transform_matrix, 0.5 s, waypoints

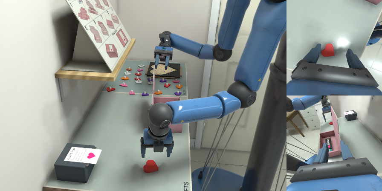R 425 -177 209, 12 91 -40, 99 -11 4, 40. L 439 326 64, 4 -34 -94, -99 -12 0, 83. Base. Camera 443 1093 704, 5 -88 -47, -100 -6 1
right matrix: 0.008 0.993 0.119 0.425 0.404 -0.112 0.908 -0.177 0.915 0.040 -0.402 0.209; gripper: 0.040
left matrix: 0.110 -0.993 0.044 0.439 -0.934 -0.118 -0.338 0.326 0.340 -0.004 -0.940 0.064; gripper: 0.083
base: 0.000 0.000 0.000

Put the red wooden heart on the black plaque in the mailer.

right matrix: 0.008 0.993 0.118 0.424 0.404 -0.111 0.908 -0.178 0.915 0.041 -0.402 0.209
left matrix: 0.157 -0.985 0.067 0.452 -0.913 -0.170 -0.370 0.345 0.376 -0.003 -0.927 0.035
